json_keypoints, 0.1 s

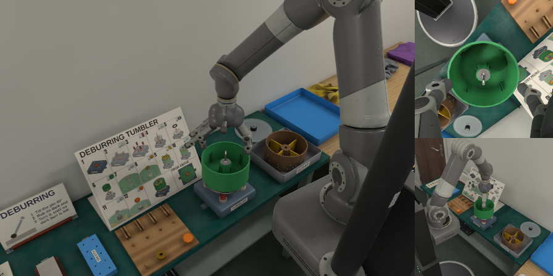R 491 89 1047, -1 0 -100, 65 76 -1, 123, tips 0 -71 179, 30 125 157, 0 75 180, -30 122 159. Base. Camera -245 574 1812, 67 -38 -64, -49 -87 -1
{"arm": {"points": [492.4, 89.1, 1167.1, 444.6, 34.1, 1047.8, 537.4, 143.4, 1046.5], "thumb": [0.0, -71.4, 178.9], "index": [30.3, 124.7, 157.1], "middle": [0.0, 75.2, 180.1], "ring": [-30.3, 122.1, 159.3]}, "base": [0.0, 0.0, 0.000]}

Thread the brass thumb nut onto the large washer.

{"arm": {"points": [492.4, 89.0, 1167.1, 435.4, 23.0, 1047.9, 546.8, 154.4, 1046.4], "thumb": [0.0, -89.4, 176.9], "index": [30.3, 124.6, 157.3], "middle": [0.0, 90.2, 178.1], "ring": [-30.3, 125.2, 156.4]}}
